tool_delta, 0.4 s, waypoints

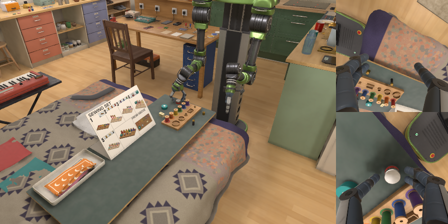R 68 1010 1646, 4 100 1, 96 -5 26, 53, tips 0 -36 146, 12 35 146, -12 35 147. L 372 865 1332, -1 100 -1, -25 -1 -97, 100, tips 0 59 146, 12 -58 146, -12 -58 146. Base. Camera 1042, -1 56 83, 100 1 0

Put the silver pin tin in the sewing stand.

R500500505500500500501t500500500i500500500m500500500 L500500500500500500501t500500500i500500501m500500501 B500500500
